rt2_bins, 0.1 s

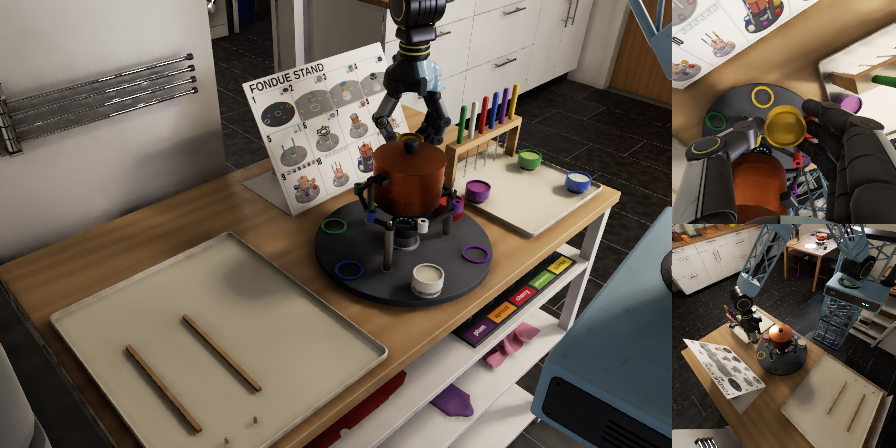R 698 -296 172, -2 -2 -100, -59 -81 3, 52, tips 0 -37 176, 30 31 178, 0 38 179, -30 31 178. Camera 71 637 727, 55 -61 -57, -74 -67 0

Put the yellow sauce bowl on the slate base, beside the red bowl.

0 134 136 121 128 128 128 193 128 128 128 128 128 128 128 128 128 128 128 128
